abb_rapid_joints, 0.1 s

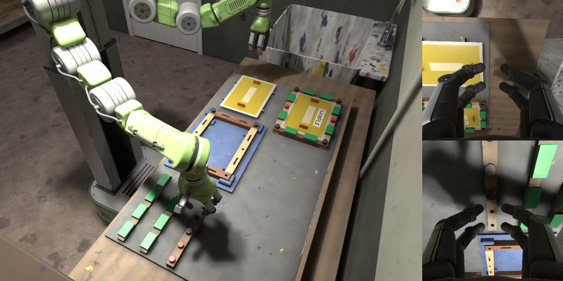R joints 18 15 46 42 139 132 -65, 570 -322 79, 0 14 -99, -100 0 1, 28, tips 19 -22 147, 18 22 146, -18 22 147, -18 -22 147. L joints 30 -6 66 59 105 165 -15, 455 412 152, 0 0 -100, 0 100 0, 24, tips 18 20 146, 18 -20 147, -18 -20 147, -18 20 147. Torso joints 727. Base. Camera 800 -720 813, -31 62 -72, 89 45 0
T_ROB_R: MoveAbsJ [18.2,15.2,45.5,41.5,139.4,132.5,-64.9], vmax, fine, tool0;
T_ROB_R: g_MoveTo 28.3;
T_ROB_R: Set_thumb [18.5,-22.0,146.7];
T_ROB_R: Set_index [18.4,22.4,146.3];
T_ROB_R: Set_middle [-18.4,22.3,146.6];
T_ROB_R: Set_ring [-18.4,-21.9,146.7];
T_ROB_L: MoveAbsJ [29.9,-6.4,66.0,58.9,104.6,165.1,-15.5], vmax, fine, tool0;
T_ROB_L: g_MoveTo 24.0;
T_ROB_L: Set_thumb [18.4,19.9,146.5];
T_ROB_L: Set_index [18.4,-20.0,146.8];
T_ROB_L: Set_middle [-18.4,-20.0,146.8];
T_ROB_L: Set_ring [-18.4,20.1,146.9];
Set_torso [726.6];
Set_base [0.0,0.0,0.0];

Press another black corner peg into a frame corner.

T_ROB_R: MoveAbsJ [19.0,16.9,41.8,41.4,141.8,128.3,-63.3], vmax, fine, tool0;
T_ROB_R: g_MoveTo 28.5;
T_ROB_R: Set_index [18.4,22.5,146.3];
T_ROB_R: Set_middle [-18.4,21.7,146.2];
T_ROB_R: Set_ring [-18.4,-21.9,146.4];
T_ROB_L: MoveAbsJ [29.9,-6.5,66.0,58.9,104.6,165.1,-15.5], vmax, fine, tool0;
T_ROB_L: g_MoveTo 24.2;
T_ROB_L: Set_thumb [18.4,19.9,147.2];
T_ROB_L: Set_index [18.4,-20.3,147.0];
T_ROB_L: Set_middle [-18.4,-20.3,147.0];
T_ROB_L: Set_ring [-18.4,20.0,147.0];
Set_base [-0.2,0.0,0.0];
